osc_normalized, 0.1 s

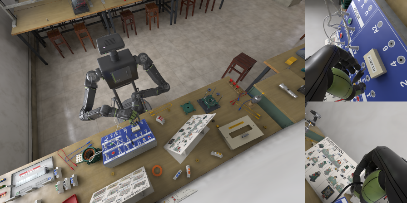R 507 -30 1112, 37 54 -76, 44 62 65, 0, tips 17 42 107, 19 51 108, 7 46 62, -10 43 56, -22 42 51. L 468 -40 938, 75 14 -65, -20 98 -1, 28, tips 15 -25 124, 21 -68 125, 4 -68 125, -12 -69 121, -27 -71 109. Base. Camera 942 -69 2018, -48 18 -86, 43 90 -4

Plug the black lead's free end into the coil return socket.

[0.000, 0.000, 0.000, 0.000, 0.000, 0.000, 1.00, 0.000, 0.000, 0.000, 0.000, 0.000, 0.000, 0.000, 0.000, 0.000, 0.000, 0.000, 0.000, 0.000, 0.000, 0.000, -0.002, -0.002, -0.003, 0.022, -0.103, -0.008, 0.42, 0.000, 0.000, 0.000, 0.000, 0.000, 0.000, 0.000, 0.000, 0.000, 0.000, 0.000, 0.000, 0.000, 0.000, 0.000, 0.000, 0.000, 0.000]
